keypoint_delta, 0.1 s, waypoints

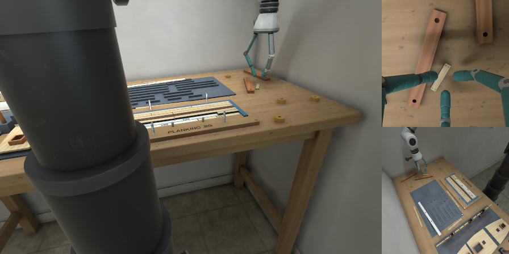R 257 201 751, -1 100 0, 93 1 -36, 26, tips 0 -20 199, 17 10 199, -17 10 200. Base. Camera 1070, -3 49 87, 100 6 0

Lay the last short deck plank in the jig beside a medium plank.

R505509504506500500498500504t500501500i499500500m501500500 B500500500
